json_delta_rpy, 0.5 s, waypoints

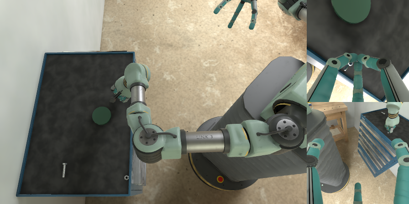R 411 -89 267, -21 84 -50, 92 0 -39, 142, tips 0 -82 147, 71 41 147, -71 41 147. L 592 395 42, 34 25 -91, 74 53 42, 0, tips 0 8 146, 7 -4 147, -8 -4 146. Camera 189 565 980, 27 -25 -93, -71 -70 -1

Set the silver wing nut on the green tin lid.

{"right": {"position": {"x": -0.1, "y": 0.0, "z": 0.0}, "rotation": {"roll": 0.0, "pitch": -0.1, "yaw": 0.0}}, "left": {"position": {"x": 13.5, "y": 109.9, "z": 22.8}, "rotation": {"roll": -0.1, "pitch": 0.2, "yaw": 14.4}, "thumb": {"thumb_x": 0.0, "thumb_y": -4.2, "thumb_z": -2.2}, "index": {"index_x": -8.2, "index_y": 4.2, "index_z": -4.8}, "middle": {"middle_x": 7.2, "middle_y": 3.3, "middle_z": -4.2}}}
